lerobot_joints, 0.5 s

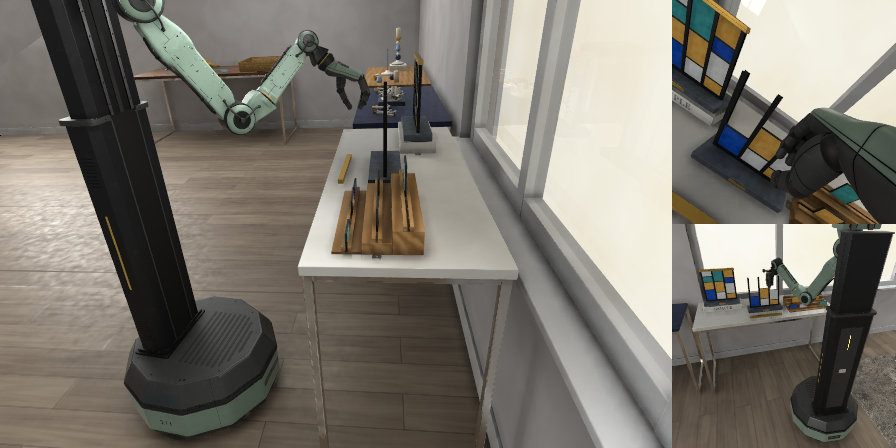R joints -46 26 106 -23 -92 29, 568 412 1067, 13 7 -99, 98 15 14, 20, tips 20 37 149, 28 76 150, 5 75 150, -17 77 145. Torso joints 710. Base. Camera 876 -1089 1381, -23 86 -46, 97 23 -5
{"j1.pos": -46.2, "j2.pos": 26.4, "j3.pos": 105.5, "j4.pos": -23.2, "j5.pos": -92.2, "j6.pos": 28.7, "grip.pos": 17, "thumb_x.pos": 19.7, "thumb_y.pos": 36.9, "thumb_z.pos": 148.5, "index_x.pos": 27.6, "index_y.pos": 75.8, "index_z.pos": 150.0, "middle_x.pos": 5.3, "middle_y.pos": 75.3, "middle_z.pos": 149.6, "ring_x.pos": -16.5, "ring_y.pos": 76.8, "ring_z.pos": 144.9, "t1.pos": 709.7, "forward.pos": 0.0, "left.pos": 0.0, "turn_left.pos": 0.0}

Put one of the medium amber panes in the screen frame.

{"j1.pos": -35.6, "j2.pos": 6.3, "j3.pos": 119.8, "j4.pos": -19.8, "j5.pos": -67.0, "j6.pos": 29.6, "grip.pos": 17, "thumb_x.pos": 19.6, "thumb_y.pos": 36.9, "thumb_z.pos": 148.6, "index_x.pos": 27.6, "index_y.pos": 76.2, "index_z.pos": 150.0, "middle_x.pos": 5.3, "middle_y.pos": 75.3, "middle_z.pos": 149.7, "ring_x.pos": -16.5, "ring_y.pos": 77.4, "ring_z.pos": 144.9, "t1.pos": 709.7, "forward.pos": 0.0, "left.pos": 0.0, "turn_left.pos": 0.0}
